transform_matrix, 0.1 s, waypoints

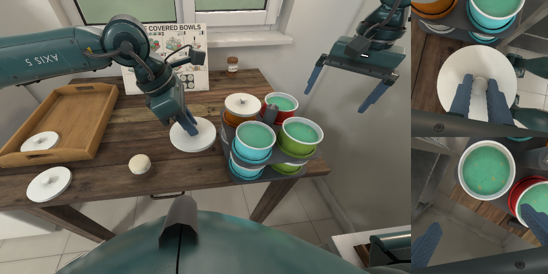R 419 -360 247, 0 0 -100, 70 71 0, 110. L 400 -9 205, 0 -42 -91, -100 -1 1, 20. Base. Camera 108 -9 485, 67 -7 -74, -11 -99 0
right matrix: -0.710 0.704 -0.003 0.419 0.704 0.710 0.003 -0.360 0.004 0.000 -1.000 0.247; gripper: 0.110
left matrix: 0.015 -1.000 -0.002 0.400 -0.910 -0.013 -0.415 -0.009 0.415 0.008 -0.910 0.205; gripper: 0.020
base: 0.000 0.000 0.000

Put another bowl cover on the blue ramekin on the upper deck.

right matrix: -0.710 0.704 -0.006 0.419 0.704 0.710 0.003 -0.361 0.006 -0.002 -1.000 0.247
left matrix: 0.021 -1.000 0.014 0.398 -0.905 -0.025 -0.425 -0.140 0.425 -0.004 -0.905 0.206; gripper: 0.012
